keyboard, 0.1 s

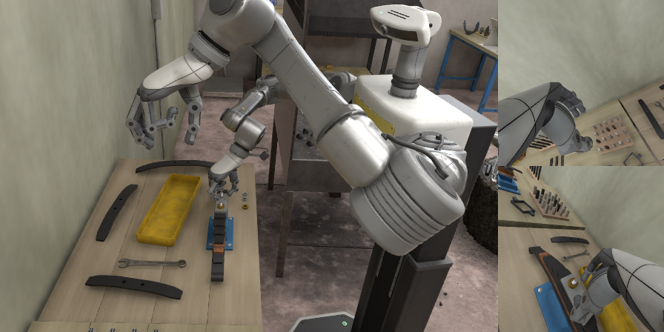R -45 775 1081, 1 100 0, -84 1 -54, 17, tips 16 27 122, 17 74 123, 7 47 80, -11 43 71. L -117 315 605, 0 100 0, 98 0 19, 49, tips 13 -18 134, 25 -83 135, 6 -83 135, -11 -44 71. Base. Camera 939, 3 52 86, 100 -5 0

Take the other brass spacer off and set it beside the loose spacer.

R> a2 f6 s4 x1 L> x1
